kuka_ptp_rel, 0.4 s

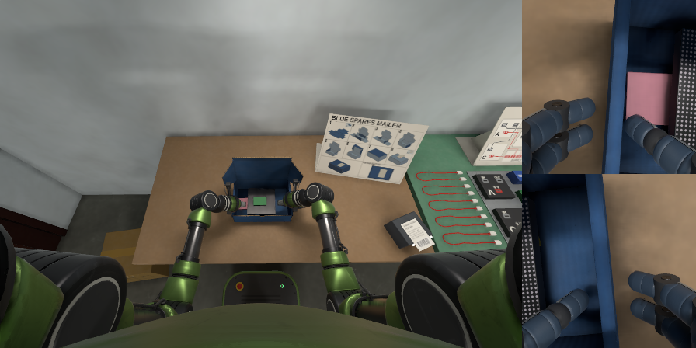R joints -3 -9 98 40 -77 83, 451 -132 884, 22 0 -97, 0 -100 0, 31, tips 0 -25 146, 12 23 147, -12 24 146. L joints -5 -13 99 42 -69 78, 452 122 883, 35 0 -94, -1 -100 0, 23, tips 0 21 145, 12 -19 146, -12 -20 146. Torso joints 782. Base. Head 0 60. Camera 99 0 1771, 50 0 -87, 0 -100 0

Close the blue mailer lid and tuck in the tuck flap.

R: PTP_REL {A1 1.08, A2 -0.63, A3 7.54, A4 0.76, A5 -5.94, A6 4.45}
R: GRIP(43.0)
R: SET_thumb({thumb_x 0.0, thumb_y -8.2, thumb_z 0.1})
R: SET_index({index_x 0.0, index_y 8.3, index_z 0.1})
R: SET_middle({middle_x 0.0, middle_y 7.4, middle_z 0.1})
L: PTP_REL {A1 -1.02, A2 -4.91, A3 4.01, A4 0.55, A5 4.47, A6 -2.09}
L: GRIP(23.6)
